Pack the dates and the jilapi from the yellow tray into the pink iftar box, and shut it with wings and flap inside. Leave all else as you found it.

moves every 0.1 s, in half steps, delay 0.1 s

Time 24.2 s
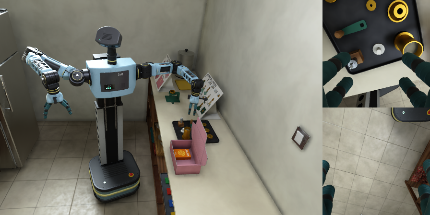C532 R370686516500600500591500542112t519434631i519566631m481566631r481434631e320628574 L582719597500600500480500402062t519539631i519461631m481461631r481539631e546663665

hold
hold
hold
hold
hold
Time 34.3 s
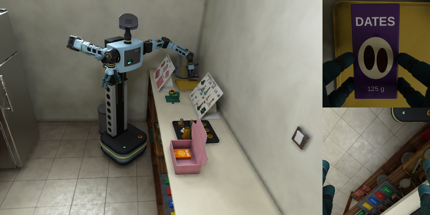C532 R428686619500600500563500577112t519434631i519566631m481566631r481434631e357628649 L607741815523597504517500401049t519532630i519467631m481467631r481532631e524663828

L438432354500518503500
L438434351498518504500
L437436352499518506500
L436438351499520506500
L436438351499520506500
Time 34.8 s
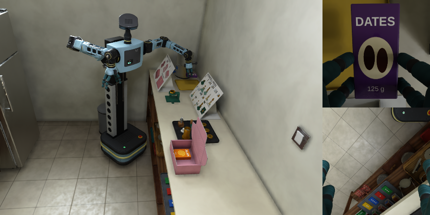C532 R428686619500600500563500577112t519434631i519566631m481566631r481434631e357628649 L596728787522598502506501400049t519532630i519467631m481467631r481532631e522661829

L433440350501520504500
L428442351499518506500
L421444355498518504500
L415446357498520504500
L408448361498520504500
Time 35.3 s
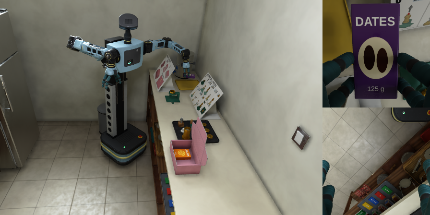C532 R428687619500600500563500577112t519434631i519566631m481566631r481434631e357628649 L584717758520598500493501400049t519532630i519467631m481467631r481532631e531661822

Re500500500 L400452365499520506500e559486424
L394456367501520504500e560482416
L390458371501520504500e558478407
L387460373501520504500e555474397
L385460374499520506500
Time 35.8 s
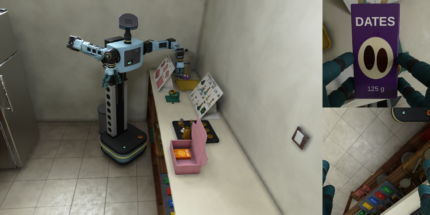C532 R428687619500600500563500577112t519434631i519566631m481566631r481434631e357628649 L566708731517598498480501402049t519532630i519467631m481467631r481532631e542658807

L384462376499520506500
L386462379499520506500
L395466390498518504500
L408470405498516504500
L435480437
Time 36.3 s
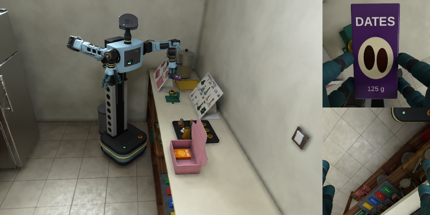C532 R427687619500600500563500577112t519434631i519566631m481566631r481434631e357628649 L545700707515599496468501405049t519532630i519467631m481467631r481532631e551653784

L462490467
hold
L493498498
hold
hold
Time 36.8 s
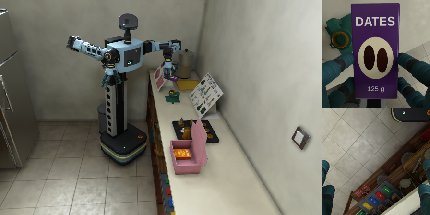C532 R427687619500600500563500577112t519434631i519566631m481566631r481434631e357628649 L537698698513599495464500407049t519532630i519467631m481467631r481532631e552652774

hold
B501498501
B502494503
B503489505
B505485506
B507481508
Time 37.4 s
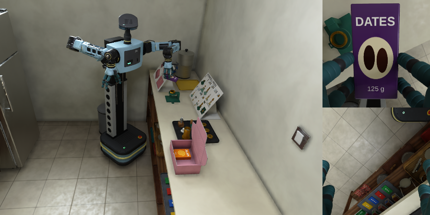C532 R428686617500600500563500578112t519434631i519566631m481566631r481434631e357628646 L536698697513599495465500406049t519532630i519467631m481467631r481532631e550652773

B509476510
B510472512
B511468514
B512465516
B514461517
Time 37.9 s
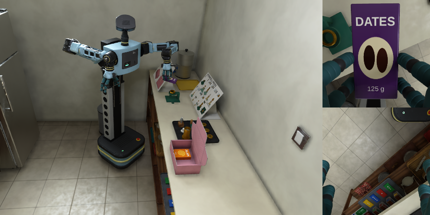C532 R428687603500600500560500580112t519434631i519566631m481566631r481434631e356628630 L533698688513599495468500405049t519532630i519467631m481467631r481532631e544652764

B515457518
B516454520
B518451522
B519447523
B520444524
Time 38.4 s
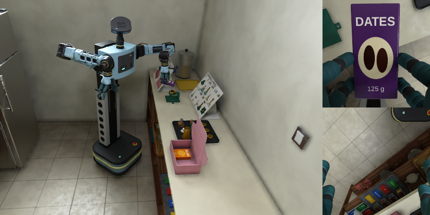C532 R429686580500600500554500584112t519434631i519566631m481566631r481434631e356628602 L528698672513599496475500403049t519532630i519467631m481467631r481532631e534652749

B521442525
B522440526
B523438527
B523436528
B524435529
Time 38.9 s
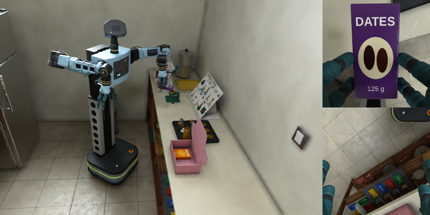C532 R434687549500600500546500589112t519434631i519566631m481566631r481434631e359628564 L524698650514599498484500401049t519532630i519467631m481467631r481532631e523652727

B524434529
B525433529
B525431530
B525431530
B525431530
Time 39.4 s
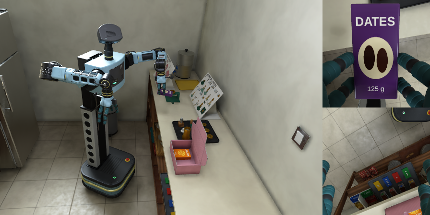C532 R443687514500600500536500593112t519434631i519566631m481566631r481434631e367628521 L521698624514599499495500400049t519532630i519467631m481467631r481532631e512652700

B526431530
B526432530
B525433529
B524433529
B524434529
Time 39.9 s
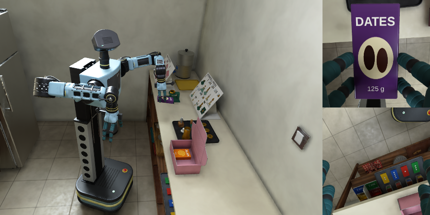C532 R456687479500600500525500597112t519434631i519566631m481566631r481434631e379628478 L522698597514599501506500400049t519532630i519467631m481467631r481532631e504652673

B523436528
B522438527
B522440526
B521443525
B520445524
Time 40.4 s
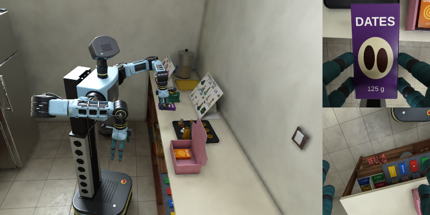C532 R471687449500600500515500599112t519434631i519566631m481566631r481434631e395628440 L525698573514599502516500401049t519532630i519467631m481467631r481532631e499652646

Lt500485498 B519448523
B518451522
B516454520
B515457518
B514460517
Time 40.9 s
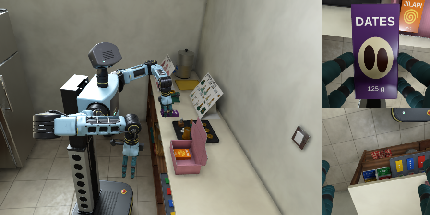C532 R486687426500600500507500600112t519434631i519566631m481566631r481434631e411628410 L529698554514599503525500403049t519532631i519467631m481467631r481532631e497652625

B513464516
B511469514
B510473512
B508477510
B506481508
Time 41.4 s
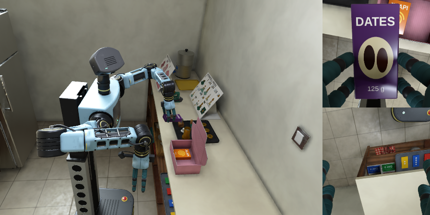C532 R497687411500600500501500600112t519434631i519566631m481566631r481434631e423628391 L533698541513599504530500405049t519532631i519467631m481467631r481532631e497652610

B505485506
B504489504
B502494503
hold
hold
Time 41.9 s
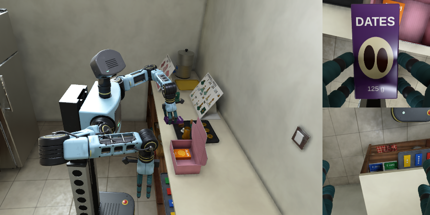C532 R501687405500600500499500600112t519434631i519566631m481566631r481434631e427628384 L534698536513599504532500405049t519532631i519467631m481467631r481532631e497652604

hold
hold
hold
hold
R497506500e502506499 L498504501e500506500
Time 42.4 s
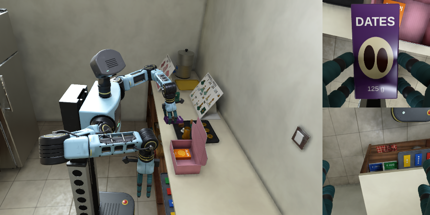C532 R501687406500600500499500600112t519434631i519566631m481566631r481434631e428628384 L534698536513599504532500405049t519532631i519467631m481467631r481532631e497652604

R497518503e502520499 L497518503e500520500
R497536503e502536499 L497536503e500538500
R497554503e502550499 L497556503e500552500
R498564501e502556499 L498564501e500558500
R498564501e502560499 L497564500e500560500
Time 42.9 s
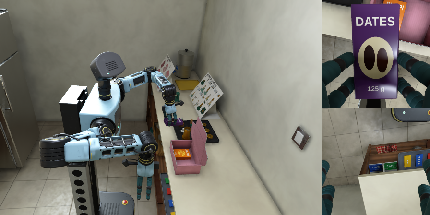C532 R501691406500600500499500600112t519434631i519566631m481566631r481434631e428632384 L534703537513599504532500405049t519532631i519467631m481467631r481532631e497656604

R497564500e502560499 L497562500e500562500
R497560500e502560499 L497558500e502560499
R496556501e502558499 L498554501e500558500
R497552503e502556499 L498550501e500554500
R498542501e501554502 L498542501e500550500
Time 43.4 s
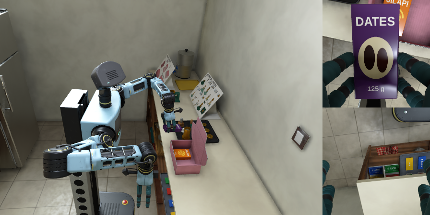C532 R501704405500600500499500600112t519434631i519566631m481566631r481434631e428644384 L534715536513599504532500405049t519532631i519467631m481467631r481532631e497668604

R498528501e501540502 Le500536500
hold
hold
L497502503
hold
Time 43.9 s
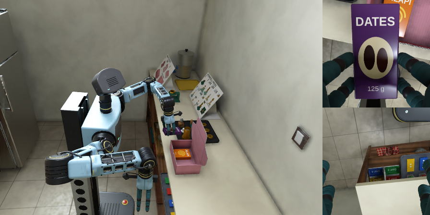C532 R501709405500600500499500600112t519434631i519566631m481566631r481434631e428651384 L534721536513599504532500405049t519532631i519467631m481467631r481532631e497675604

hold
hold
hold
Re504528483
Re510556468
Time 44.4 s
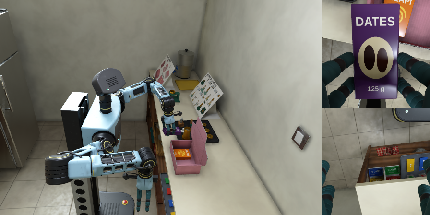C532 R501710405500600500499500600112t519434631i519566631m481566631r481434631e428651384 L534721537513599504532500405049t519532631i519467631m481467631r481532631e497675604

Re518578459
Re522584458
Re525582464
Re527576470
R512500511503506503500t500511500i500490500m500490500r500510500e547570472 L505506491500502497500
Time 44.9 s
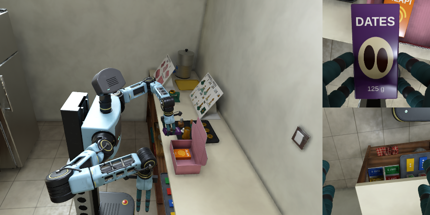C532 R501710405500600501499499600112t519434631i519566631m481566631r481434631e430663378 L534721536513599504532500405049t519532631i519467631m481467631r481532631e497675604

R539500528512520508500t500512500i500488500m500488500r500512500e586564472 L523518468499506496500
R567504546522534513500t500511500i500489500m500489500r500511500 L544534440499512493500
R589506556528544518500t500511499i500490499m500490499r500510499 L567550415498518491500
R595508561531548518500t500511500i500489500m500489500r500511500 L577558399498522488500
R597508563534550519500t500511500i500489500m500489500r500511500 L582564392497522487500
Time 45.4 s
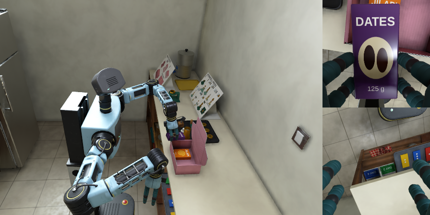C532 R511710412494599512517489598084t519451631i519551631m481551631r481449631e446677373 L542727527516599503526499403049t519532631i519467631m481467631r481532631e502676598

R593508565533550517500t500512500i500488500m500488500r500512500 L576560395497522487500
R593506565533550517500t500512500i500489500m500489500r500511500 L568554407497520487500
R593506565533550517500t500512500i500489500m500489500r500511500 L554542427497516487500
R595506564533550517500t500512500i500488500m500488500r500512500e581536532 L533526455
R596506566533550517500t500512500i500488500m500488500r500512500e571526532
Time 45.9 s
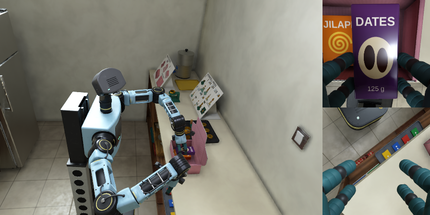C532 R530712425489593536550474582049t519469631i519535631m481535631r481465631e469689376 L556737509523597500513497401049t519532631i519467631m481467631r481532631e512681580

R593506565533552517500t500505500i500488500m500488500r500512500e565528534
R593506565534552516500t500505500i500494500m500494500r500506500e561526535 L500498500
R595508564534552516500i500494500m500494500r500506500e556526536
R597508563534552516500t500507499i500492498m500492498r500508498
R597508563534552516500t500501500i500497500m500497500r500503500
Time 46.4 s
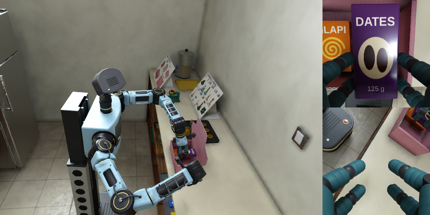C532 R549713438493581559578467554026t519480631i519522631m481522631r481478631e483694383 L557738507525597499511496401049t519532631i519467631m481467631r481532631e512682578

R595506564533552517500
R594506563533552517500
R594506563531552516500i500501500m500501500r500499500
R594508563533554514500
R594508563533554514500
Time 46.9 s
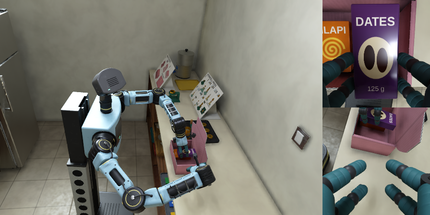C532 R568714451506566575594471518023t519480631i519520631m481520631r481480631e492699391 L558738507525597499511496401049t519532631i519467631m481467631r481532631e512682578

R592506561533552514500
R579504554529544513500
R552502535519530507500
R527500517510518502500
hold
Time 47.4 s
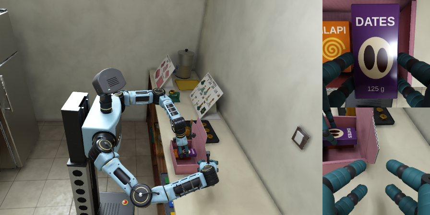C532 R584716461522553582597481486024t519480631i519520631m481520631r481480631e498703399 L558739507525597499511496401049t519532631i519467631m481467631r481532631e512682578

hold
hold
hold
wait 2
R494496502 L495498504
L497498505
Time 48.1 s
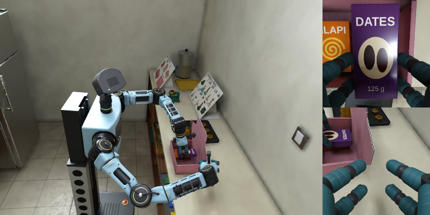C532 R585716461524552582597481483024t519480631i519520631m481520631r481480631e498703399 L558738507525597499511496401049t519532631i519467631m481467631r481532631e512682578

hold
hold
hold
L504526502
L513552503500498500500
L515580503
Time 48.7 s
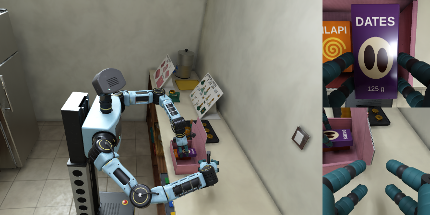C532 R584715461525552582597481483024t519480631i519520631m481520631r481480631e498703399 L558739508525597499511496401049t519532631i519467631m481467631r481532631e512682578

L514592504
L507594505
L501592504
L498578501
L497562500
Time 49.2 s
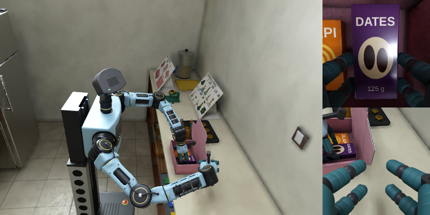C532 R584715461525552582597481483024t519480631i519520631m481520631r481480631e498703399 L560756508524597499512496401049t519532631i519467631m481467631r481532631e513690576

L498540501
L497524503t500488498i500520496m500519496r500480496
Lt500496499i500507499m500507499r500493499
L497504503t500501500i500499500m500499500r500501500
Lt500503500i500497500m500497500r500503500
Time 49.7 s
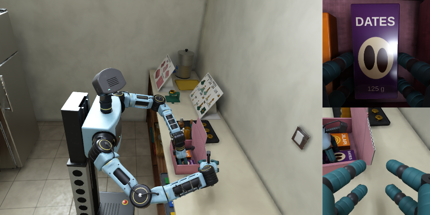C532 R584715461525552582597481483024t519480631i519520631m481520631r481480631e498703399 L560765508525597499512496401049t519532631i519466631m481467631r481533631e512694575

Lt500504500i500496500m500496500r500504500
hold
L498500501i500499500m500497500
Lm500497500
Lr500502500
L498494501m500496500
L496470501
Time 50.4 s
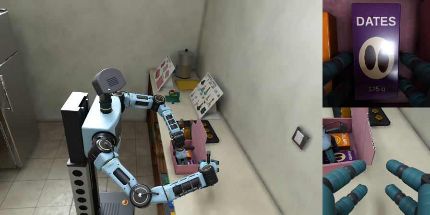C532 R584715461525552582597481483024t519480631i519520631m481520631r481480631e498704399 L560765508525597499512496401058t519537631i519463631m481464631r481537631e512694575

L493436501r500502499
L490402501m500499500
L488382505498496501500t500494500i500506500m500506500r500495500
L491376526494484499500t500488500i500512500m500512500r500488500
Re504500505 L495382554490466501500t500488500i500512500m500512500r500488500e485446554
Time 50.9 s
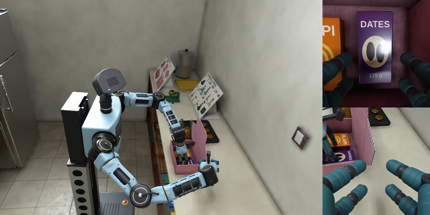C532 R584715461525552582597481483024t519480631i519520631m481520631r481480631e498704399 L559753508525597499512495401056t519536631i519464631m481462631r481538631e512689577

L499398584483448501500t500489500i500512500m500512500r500488500
L503412607479436499500t500495500i500505500m500510500r500494500
L503422620476428499500t500496500i500505500m500505500r500496500
L506428625476424499500m500504500r500496500
L506430625474422501500t500495499i500507499m500505499r500494499
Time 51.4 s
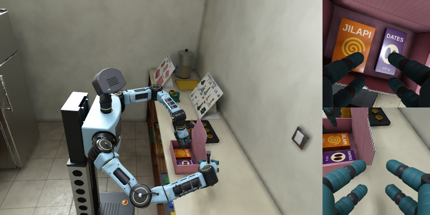C532 R584715461524552582597481483024t519480631i519520631m481520631r481480631e498704399 L559733522527596496543485411028t519522631i519477631m481478631r481524631e507681592

L507432627474420501500t500499500i500501500m500502500r500497500
L507432624473422499500t500495498i500507498m500507498r500494498
L507432624473422499500t500502501i500499501m500499501r500501501
L512434618476422499500t500502501i500498501r500501501
R498500504 L521440607476422499500m500497501
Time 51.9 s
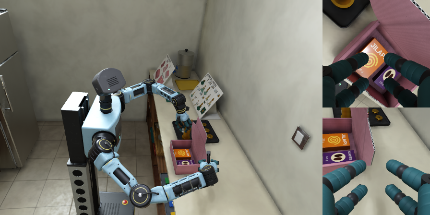C532 R584715462525552582597481483024t519480631i519520631m481520631r481480631e498704399 L561720546530595493580471448017t519517630i519483630m481483630r481518630e495679608

R507512520 L541448583476422499500
R516524538500498500500 L559460558476424499500
R522534552 L571476529479432499500
R522534555 L572488508483444498500e539488462
R516526541 L553494495487464497500
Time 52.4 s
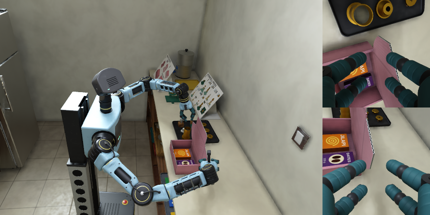C532 R586718466524552582597481484024t519480631i519520631m481520631r481480631e500704403 L569711562533594494594466499023t519520631i519480631m481480631r481520631e492677611

R506512523500500500500 L528496493495480497500
hold
hold
hold
hold
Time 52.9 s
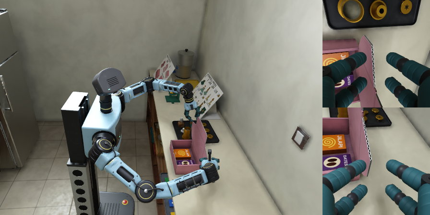C532 R588721471523552582597481485024t519480631i519520631m481520631r481480631e502705406 L576710562535593495593466516023t519520631i519480631m481480631r481520631e495676607

hold
R497500500
hold
R496500498
hold
L499500498
R497500500
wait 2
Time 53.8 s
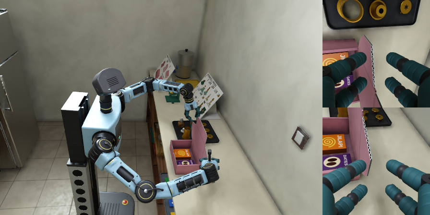C532 R588722471523552582597481484024t519480631i519520631m481520631r481480631e502706406 L576710562535593495593466516023t519520631i519480631m481480631r481520631e495676607

L497498500
R495506509 L502508499500502500500
R492518525500504500500 L507526496500504500500
R491528542 L511544494
R491532549 L508554494500504500500
R491534552t500506500i500495500m500495500r500505500 L502556493t500494500i500505500m500505500r500495500
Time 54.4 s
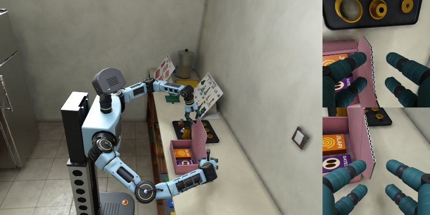C532 R588725475525553581597481483024t519480631i519520631m481520631r481480631e502707407 L578714561535593495593466515023t519520631i519480631m481480631r481520631e496677606

R490534550 L499556493
R492526543t500506500i500495500m500495500r500505500 L498546494t500494500i500506500m500505500r500495500
R493516526t500506500i500495500m500495500r500505500 L497530497t500494500i500506500m500505500r500495500
Rt500506500i500495500m500495500r500505500 Lt500494500i500505500m500505500r500495500
Rt500506500i500495500m500495500r500505500 Lt500494500i500506500m500505500r500495500
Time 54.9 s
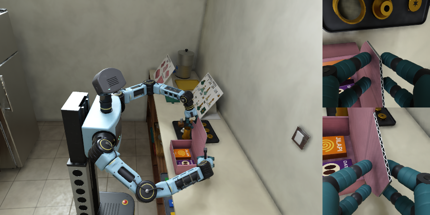C532 R587730483525553581597481483009t519489631i519514631m481514631r481486631e502710410 L578724560535593494593466514008t519511631i519487631m481486631r481514631e496681607

Rt500506500i500495500m500495500r500505500 Lt500494500i500506500m500505500r500495500
Ri500495500m500495500r500505500 Li500506500m500505500r500495500
Rt500501500i500499500m500499500r500505500 Lt500500499i500500499m500505500r500495500
Rt500507497i500492497m500492497r500507497 Lt500493497i500510496m500508497r500492497
Rt500518490i500475486m500476486r500522487 Lt500481490i500526485m500523486r500477486
R497498500500504500500t500527483i500462473m500463473r500534474 L496500498498496501500t500472483i500538472m500536473r500464473
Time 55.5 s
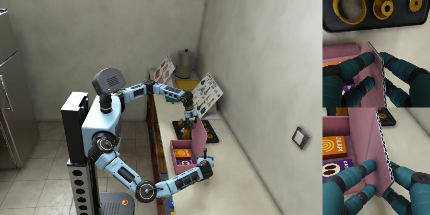C532 R587730483525552581597481483001t519493632i519510632m481510632r481493631e502711410 L578724560535593494593466514001t519508632i519491632m481491632r481508632e496681607

R494498499500508503500t500529480i500460467m500460468r500537470 L493498498498488504500t500471480i500541467m500538469r500462468
R487498497499516506500t500527481 L490496498498476510500i500540468
R480498498499524508500r500535471 L486496496497464515500
R474498501500532513500i500461468 L484496493494452521500r500463469
R470498502502538514500 L480496491492442525500i500539468
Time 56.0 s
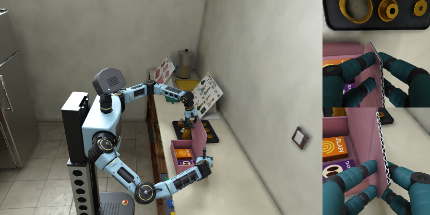C532 R586730484529553579596483477000t519496630i519508631m481508631r481495630e501711407 L577724560531595496593470524000t519505631i519493631m481494630r481506630e497681605

R468498506504542517500e475490461 L478496489488436526500
R466498510506544516500 L480496488485434526500
R466498513508544516500 L481498487482434525500
R466498515508544516500 L483498486481432524500
R468500518511544517500 L483498483477432522500
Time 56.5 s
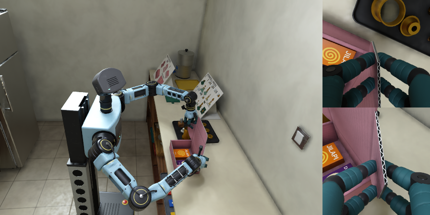C532 R581730485544556570587493451000t519495630i519508631m481508631r481495630e496710400 L573724558515599498579489561000t519505630i519493631m481493630r481506630e501680601

R471500521513544515500 L483498483475432520500
R474500525514546514500 L485498482473432517500t500473482m500538469r500465471
R476500528515546511500 L486498480473432515500
R477500529516546510500i500463470m500462469r500535472 L489498481471432512500
R482500531518544509500 L491498479468432508500
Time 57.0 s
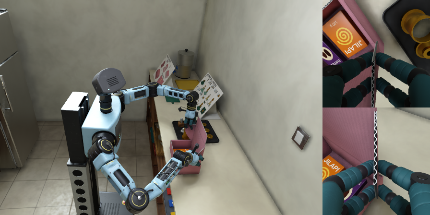C532 R576730488559556559568505427000t519495631i519507630m481507630r481495630e494711399 L570724554505599487543510590000t519504630i519492631m481493631r481505629e502682600

R483500533519544507500 L492498478468434506500e481512527
R487500531518542506500i500464471m500463471r500536471 L493498480469436503500i500541466m500539467r500466472e476510528
R489500530515544503500e508540548 L493500480473440499500e475506529
R489502530512546498500e509540555 L491500479481444495500t500475484i500541466r500466473
R485506526509542490500e503542550 L486502480488452489500
